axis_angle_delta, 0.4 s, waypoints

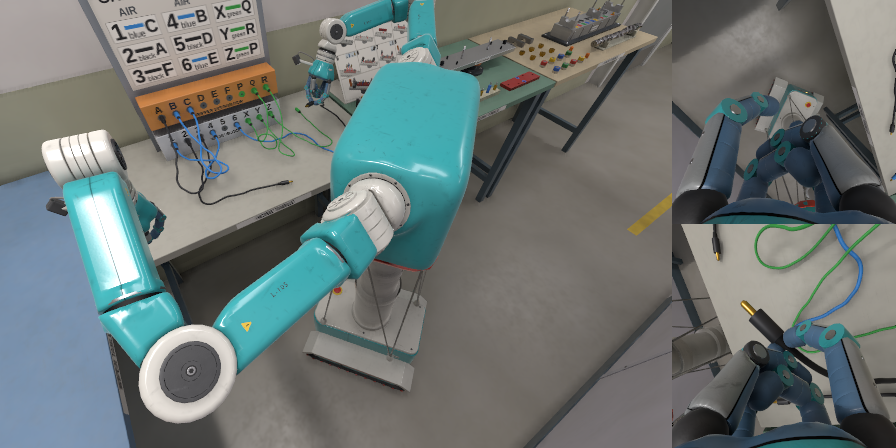R 361 -307 1006, 14 46 -88, -25 -84 -48, 0, tips 0 18 95, 9 0 119, 0 -16 67, -8 0 119. L 406 398 1114, 19 -8 -98, 92 -34 20, 0, tips 0 -18 95, 15 0 123, 0 16 67, -15 0 123. Base. Camera -31 611 1597, 20 -59 -78, -94 -33 1

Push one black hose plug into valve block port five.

right position: 4.5 4.4 2.9; rotation: 0.03 -0.01 -1.00 23.2; thumb: 0.0 0.5 -1.1; index: -1.3 0.0 -0.8; middle: 0.0 0.0 0.9; ring: 1.3 0.0 -0.8
left position: 0.0 0.0 0.0; thumb: 0.0 -0.6 -1.1; index: 0.1 0.0 -0.1; middle: 0.0 0.0 0.9; ring: 0.0 0.0 0.0
base: 0.0 0.0 0.0
